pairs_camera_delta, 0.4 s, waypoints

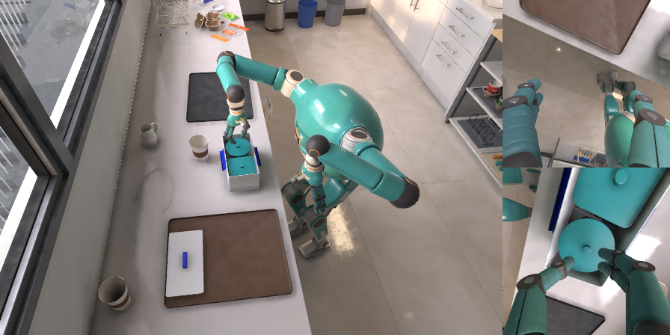R -59 -134 1515, 1 66 75, -81 44 -38, 34, tips 0 -26 145, 12 25 147, -12 25 146. L 200 92 1200, 0 66 75, -45 -67 59, 126, tips 0 75 145, 12 -74 147, -12 -74 147. Base. Camera 2025, 0 -66 -75

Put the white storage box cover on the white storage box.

R: position x=+0 y=+0 z=+0 grip=+1 thumb thumb_x=+0 thumb_y=+0 thumb_z=+0 index index_x=+0 index_y=+0 index_z=+0 middle middle_x=+0 middle_y=+0 middle_z=+0 | L: position x=+0 y=+0 z=+0 | base forward=+22 left=+13 turn_left=+5.0
